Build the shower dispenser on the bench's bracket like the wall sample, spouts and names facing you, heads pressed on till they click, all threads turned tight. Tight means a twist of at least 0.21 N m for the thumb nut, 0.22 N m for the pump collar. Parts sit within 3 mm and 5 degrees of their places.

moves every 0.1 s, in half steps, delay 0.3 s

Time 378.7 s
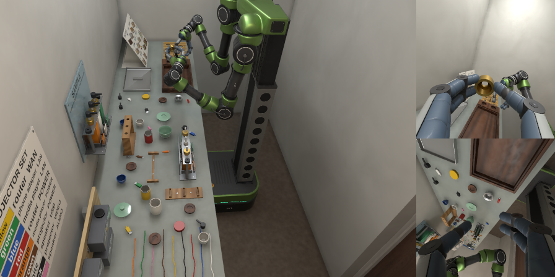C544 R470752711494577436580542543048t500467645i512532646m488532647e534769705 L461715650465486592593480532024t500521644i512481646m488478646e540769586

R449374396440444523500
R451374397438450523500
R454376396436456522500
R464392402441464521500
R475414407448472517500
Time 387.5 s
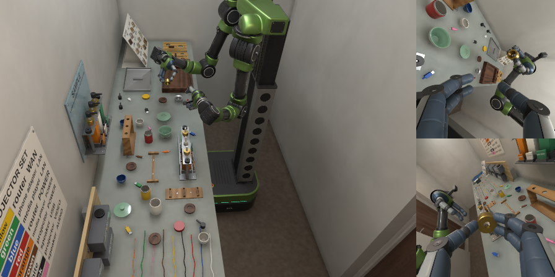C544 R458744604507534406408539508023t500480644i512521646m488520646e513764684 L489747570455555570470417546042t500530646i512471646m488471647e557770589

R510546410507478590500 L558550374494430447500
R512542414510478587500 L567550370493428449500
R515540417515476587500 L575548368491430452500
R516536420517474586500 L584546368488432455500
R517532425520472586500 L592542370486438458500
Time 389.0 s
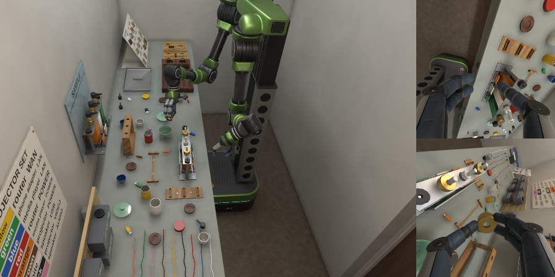C544 R465766557489558419484419444023t500480644i512521646m488520646e514756654 L536771494481598507408485463042t500530646i512471646m488471647e557768566

R531496467546440550500 L570494440495488484500
R532494470546436545500 L545494463
R531492471546434541500
R531492471546430538500
R532490474544428532500 L505498498
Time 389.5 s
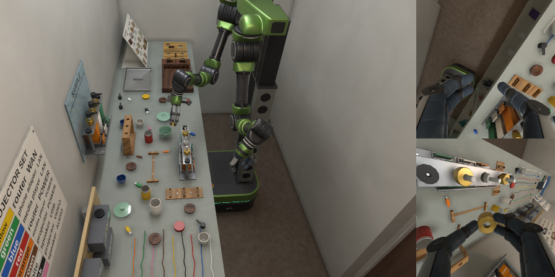C544 R470768549492576436537442427023t500480644i512521646m488520646e517749642 L555771477498600501414499449042t500530646i512471646m488471647e560765555

R532488474543426530500 L504498502498500499500
R532488474540424526500
R533488472539422521500
R533488472538420518500
R532488470535418514500
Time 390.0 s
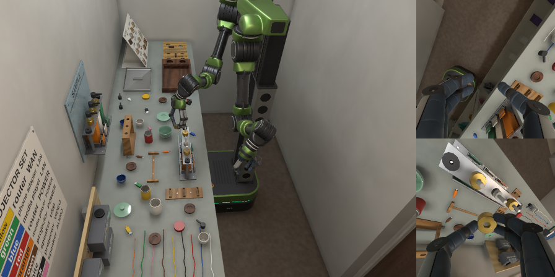C544 R477766543499592461583479448023t500480644i512521646m488520646e520741631 L557771475500600500414500448042t500530646i512471646m488471647e560764554

R532490470535416512500
R530494469532414508500
R530498469529414504500
R526506473524420502500
R521518477521428500500
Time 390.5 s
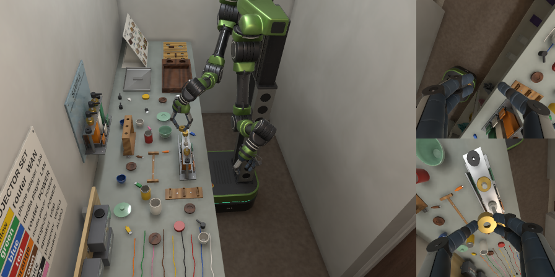C544 R483765537504599487600495498023t500480644i512521646m488520646e522733623 L557771475500600500414500448042t500530646i512471646m488471647e560764554

R515528485514448499500
R511534492510468498500
R505530498504484500500
R504522502
R503510504500496500500
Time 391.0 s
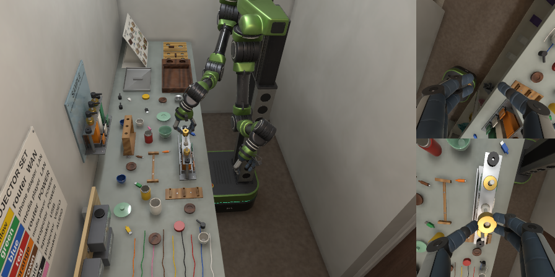C544 R486768533507600503592493538023t500480644i512521646m488520646e522728619 L557771475500600500414500448042t500530646i512471646m488471647e560764554

R503504504t500525490 L502498501
hold
hold
hold
hold
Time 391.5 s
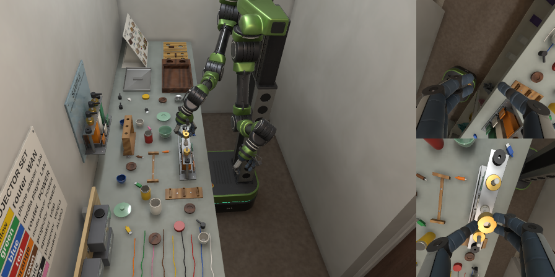C544 R487772532507600505590492543023t500480644i512520645m488519646e522728620 L557771475500600500414500448042t500530646i512471646m488471647e560764554

Rt500525489i500478491m500479491
R502498505 L503498504
R502496505t500525490 L502498505
hold
hold
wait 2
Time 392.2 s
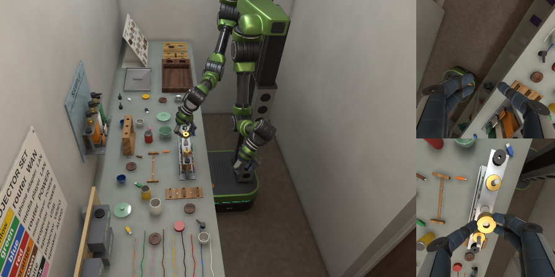C544 R487772533507600505590492543023t500479645i512520645m488519646e522729620 L557771475500600500414500448042t500530646i512471646m488471647e560764554

R503504506495500504500
R503512511491500509500t500524490i500479491m500480492
R503526511
R502538508
R503542504
R504542502
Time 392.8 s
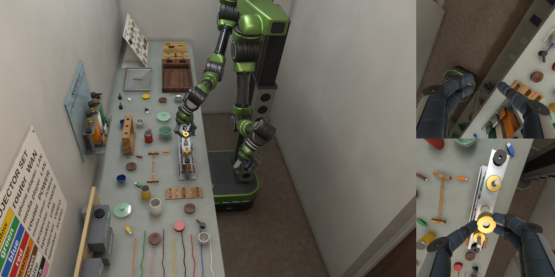C544 R487773533504600503590495543023t500479645i512520645m488519646e523733622 L557771475500600500414500448042t500530646i512471646m488471647e560764554

R503534499
R504526502
R503516504
R503508504
hold
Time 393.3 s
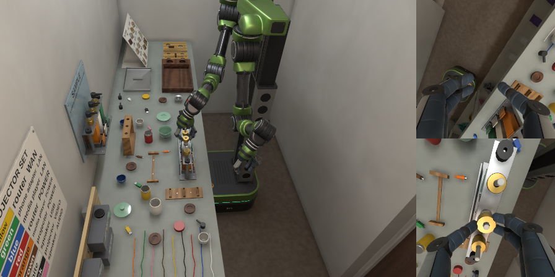C544 R487781533503600501590497543023t500479645i512520645m488519646e524734624 L557771475500600500414500448042t500530646i512471646m488471647e560764554

hold
hold
R501500503500540500500
R503504504500580500500t500523491i500480492m500481492
R503502504500610500500t500522491i500481492
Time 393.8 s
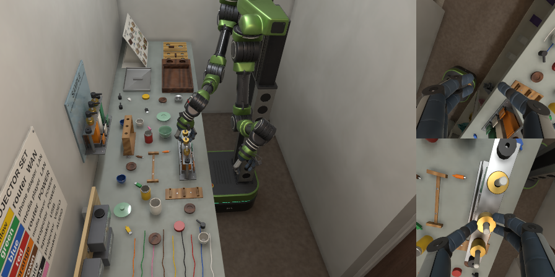C544 R487782533503600501590497543023t500479645i512520645m488519646e524734624 L557771476500600500414500448042t500530646i512471646m488471647e560764554

R502500505501616503500t500517494i500485495m500486495
R502498505502588501500t500506499i500495499m500495499
R502498505500544500500t500499500i500501500m500501500
R503498504501476498500t500498500i500502500m500502500
R501500503501416498500t500497500i500503500m500503500
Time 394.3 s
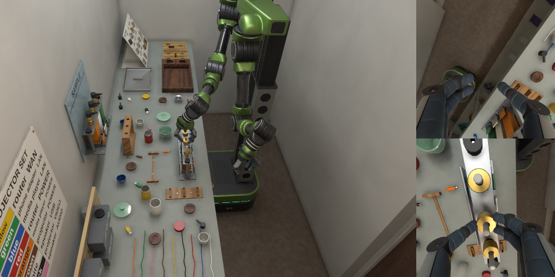C544 R487783533504600500599496489024t500479645i512520645m488519646e523722615 L557771475500600500414500448042t500530646i512471646m488471647e560764554

R501498503501372498500t500497500i500503500m500503500
R501498503500352500500
R501496503497346501500i500500499
R499496502496352503500t500504500i500498501m500497500
R497496501495392502500i500497501m500496500
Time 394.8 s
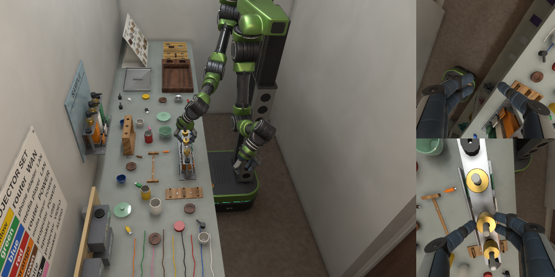C544 R487783533506600503595494532033t500474645i512524646m488523646e523731621 L557771476500600500414500448042t500530646i512471646m488471647e560764554

R499496502495446502500t500504500
R501498503497520501500t500499500i500496500m500501500
R503500504500582500500t500509497i500494498m500493498
R503500504500624500500t500520492i500486495m500485495
R503498504499644502500t500524490i500484494m500482494
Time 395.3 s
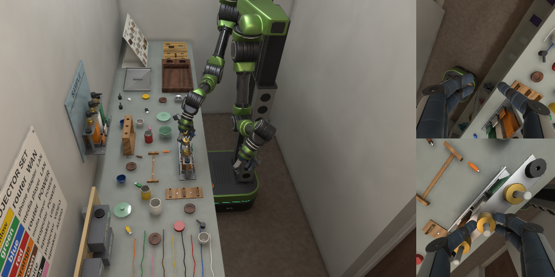C544 R487783534503600504559495581028t500476646i512521646m488522646e522738628 L557771475500600500414500448042t500530646i512471646m488471647e560764554

R501498503501652503500t500525489i500483494m500481493
R501496503500646504500t500519492i500486495m500485495
R501496503500608504500t500506498i500495499m500495499
R501496503500554504500t500499500i500501500m500501500
R501496503501480503500t500498500i500502500m500502500
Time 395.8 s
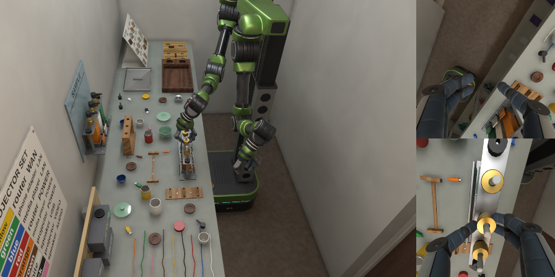C544 R487784534507600501599493514024t500479644i512519646m488520646e523727618 L557771475500600500414500448042t500530646i512471646m488471647e560764554

R501496503502420501500t500497500i500504500m500503500
R500496504500378500500t500497500m500503500
R500496504499358502500
R500496504499350502500
R499496502496354503500t500502501i500497501m500497501
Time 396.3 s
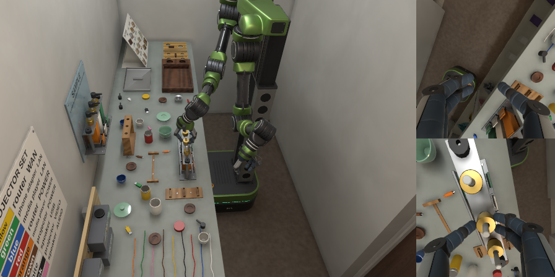C544 R487783533505600501600495505031t500475644i512523646m488523646e523728619 L557771475500600500414500448042t500530646i512471646m488471647e560764554

R500498500496394503500t500503501m500496501
R500498500496446503500t500503501i500496500m500495500
R501500503497520501500t500504500i500496500
R502500505500582500500t500505499i500496499m500496499
R503500504500624500500t500513495i500491497m500489496
